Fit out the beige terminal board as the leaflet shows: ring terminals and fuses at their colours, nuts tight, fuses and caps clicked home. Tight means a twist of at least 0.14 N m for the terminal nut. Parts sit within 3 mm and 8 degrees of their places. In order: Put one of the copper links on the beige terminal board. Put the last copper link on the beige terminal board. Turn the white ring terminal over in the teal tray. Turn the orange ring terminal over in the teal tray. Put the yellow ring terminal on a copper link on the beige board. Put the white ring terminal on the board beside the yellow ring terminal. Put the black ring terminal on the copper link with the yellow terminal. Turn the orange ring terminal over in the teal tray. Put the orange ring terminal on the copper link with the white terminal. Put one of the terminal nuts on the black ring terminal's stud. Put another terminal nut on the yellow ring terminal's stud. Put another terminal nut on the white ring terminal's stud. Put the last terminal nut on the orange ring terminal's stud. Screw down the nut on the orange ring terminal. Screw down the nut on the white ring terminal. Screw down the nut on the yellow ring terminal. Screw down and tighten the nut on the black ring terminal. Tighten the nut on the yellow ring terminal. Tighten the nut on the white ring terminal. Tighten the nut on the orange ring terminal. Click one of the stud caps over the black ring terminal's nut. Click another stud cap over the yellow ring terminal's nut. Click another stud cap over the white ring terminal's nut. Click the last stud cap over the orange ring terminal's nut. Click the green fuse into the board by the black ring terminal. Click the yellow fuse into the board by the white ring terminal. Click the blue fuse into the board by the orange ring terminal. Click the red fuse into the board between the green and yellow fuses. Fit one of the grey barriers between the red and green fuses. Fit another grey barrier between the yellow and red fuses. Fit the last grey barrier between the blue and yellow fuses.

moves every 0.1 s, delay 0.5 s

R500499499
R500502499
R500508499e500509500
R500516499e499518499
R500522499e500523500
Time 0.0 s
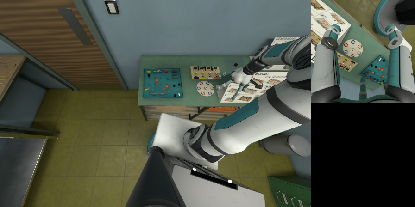C569 R625652335500600500404500529158t500410647i585472647m553573647r447573647l415472647e573531269

R500526499e502522502
R500525499e502521502
R500521499e500520500
R500518498e499520499
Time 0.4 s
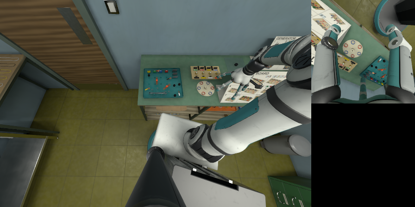C569 R625653335500600500404500529158t500410647i585472647m553573647r447573647l415472647e573530269

R500519498e499520499
R500517499e499520498
R500510499e497517497
hold
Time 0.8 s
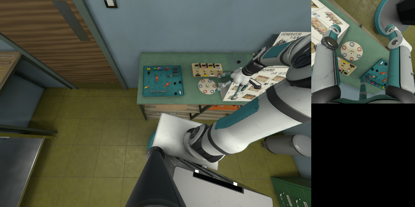C569 R625654335500600500404500529158t500410647i585472647m553573647r447573647l415472647e574531270

hold
hold
hold
hold
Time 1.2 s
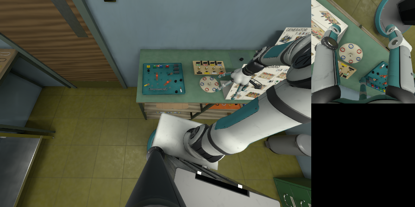C569 R625653335500600500404500529158t500410647i585472647m553573647r447573647l415472647e573531270

Ri501500499l499500499
Ri508498496l492498496
Ri516495491l484495491
Ri523492486l477492486
hold
